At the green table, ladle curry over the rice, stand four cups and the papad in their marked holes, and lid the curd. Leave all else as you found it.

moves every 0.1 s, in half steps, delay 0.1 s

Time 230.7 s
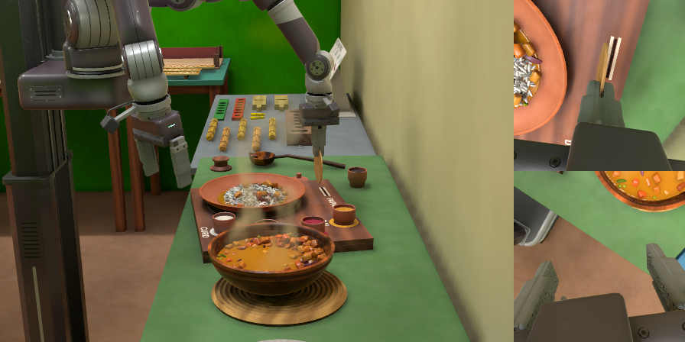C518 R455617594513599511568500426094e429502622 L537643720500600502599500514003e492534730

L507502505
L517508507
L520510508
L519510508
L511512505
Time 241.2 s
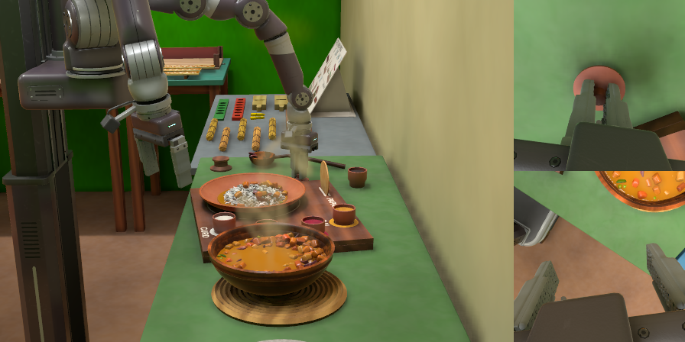C518 R456617594513599511568500426094e429502622 L528672764500600500585500447013e494554760

hold
L499460502
L499424502500504500500
L498408499500512500500
L495414496499520502500
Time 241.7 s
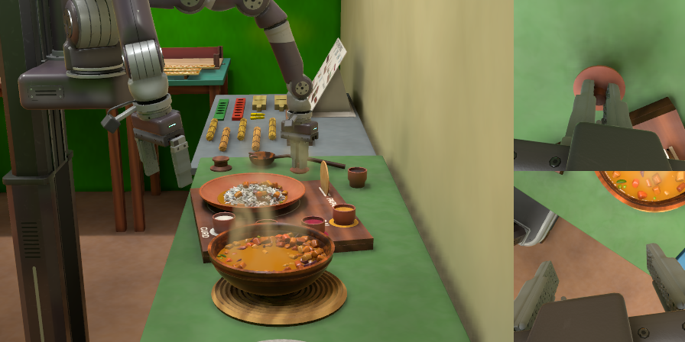C518 R456617594513599511568500426094e429502622 L528663765501600500583500445013e495546760

L487432480499528502500
L479452457499534502500
L467474433499536502500
L458488416500536500500
L455496408500536500500
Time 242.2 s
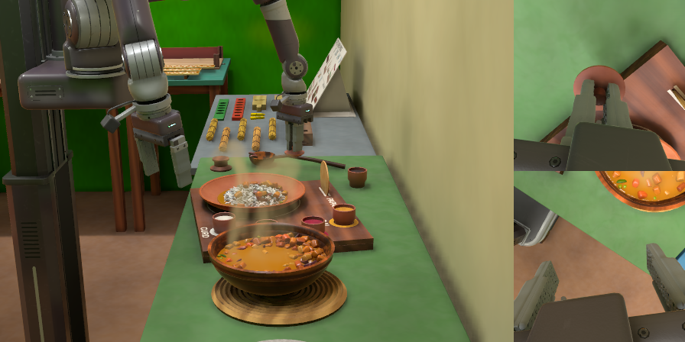C518 R456617594513599511568500426094e429502622 L523650754500600500565500424013e493530754

L457498409499536502500
L457500409497536501500
L454500410497536501500
L455498408498536499500
L457498409498536499500
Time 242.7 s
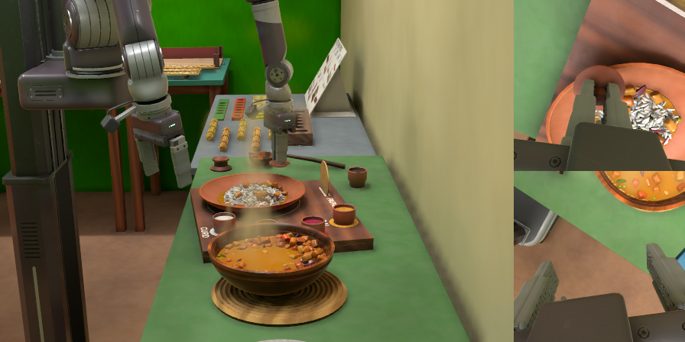C518 R456617594513599511568500426094e429502622 L512649729500600500537500407013e491526735

L454498410499536502500
L457498409499536502500
L457498409498536499500
L458496412498536499500
L457492414497536501500
